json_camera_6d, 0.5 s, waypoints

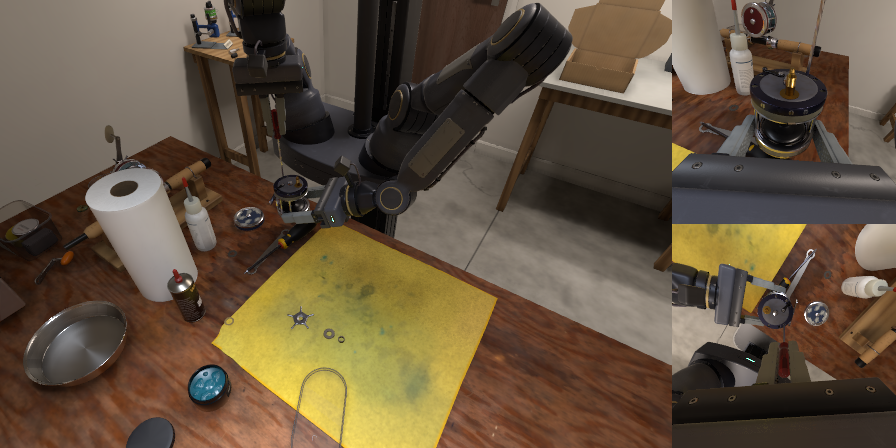R -112 -181 696, 2 73 69, -99 8 -6, 11. L -88 -39 799, -91 7 42, 27 -66 70, 69. Base. Camera 594, 0 -73 -69
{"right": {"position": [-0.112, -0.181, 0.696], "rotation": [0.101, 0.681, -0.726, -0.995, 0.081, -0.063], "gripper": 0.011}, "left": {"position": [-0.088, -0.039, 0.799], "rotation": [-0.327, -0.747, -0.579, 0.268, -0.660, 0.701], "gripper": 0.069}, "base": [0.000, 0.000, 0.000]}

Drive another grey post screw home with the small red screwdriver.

{"right": {"position": [-0.114, -0.177, 0.700], "rotation": [-0.531, 0.587, -0.611, -0.847, -0.350, 0.400], "gripper": 0.000}, "left": {"position": [-0.088, -0.039, 0.799], "rotation": [-0.321, -0.747, -0.582, 0.269, -0.661, 0.700], "gripper": 0.059}, "base": [0.000, 0.000, 0.000]}
